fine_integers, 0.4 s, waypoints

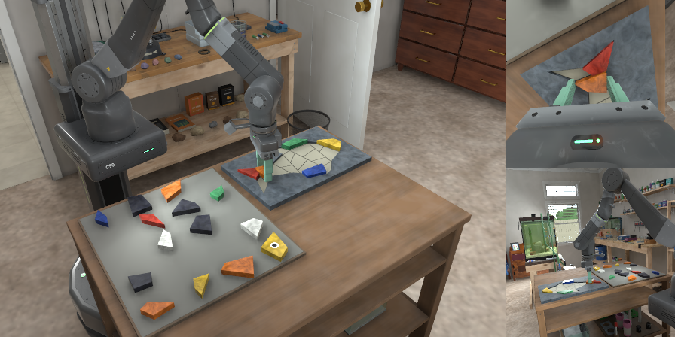R 537 222 32, 0 1 -100, -91 42 0, 60. Base. Camera 1300 -426 719, -65 52 -56, 64 77 -3
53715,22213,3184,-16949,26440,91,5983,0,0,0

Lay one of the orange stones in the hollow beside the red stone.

53618,22327,2897,-16952,26440,91,4995,0,15,0
